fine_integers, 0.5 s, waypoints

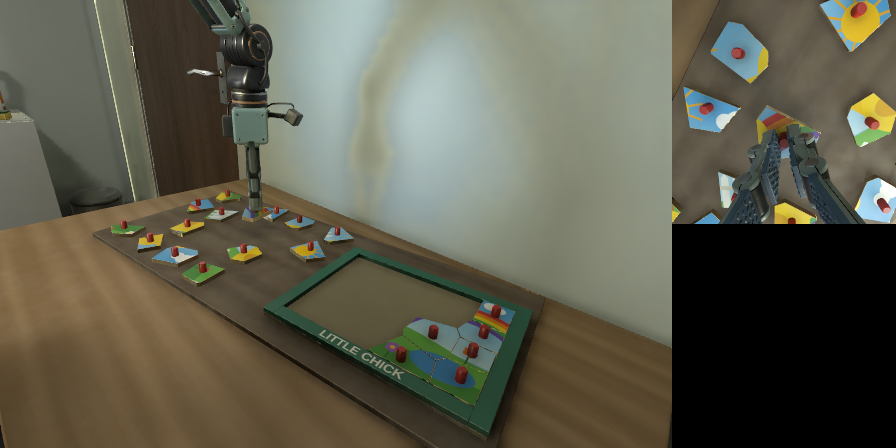R 556 183 803, 1 1 -100, -58 -82 -1, 10. Base. Camera 168 -403 1061, 67 62 -41, 69 -72 4
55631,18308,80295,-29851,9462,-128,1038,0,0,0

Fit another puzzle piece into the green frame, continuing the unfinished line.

56788,281,80817,-31317,2223,-46,0,-9,-3,0
